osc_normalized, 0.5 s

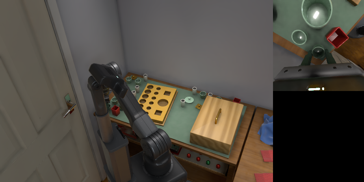R 41 629 53, 0 0 -100, -31 -95 0, 44. Base. Camera -374 -778 1445, 31 68 -66, 87 -49 -9

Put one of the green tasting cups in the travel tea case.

[0.062, -0.001, 0.226, -0.004, -0.004, 0.055, 0.34, 0.000, 0.000, 0.000]
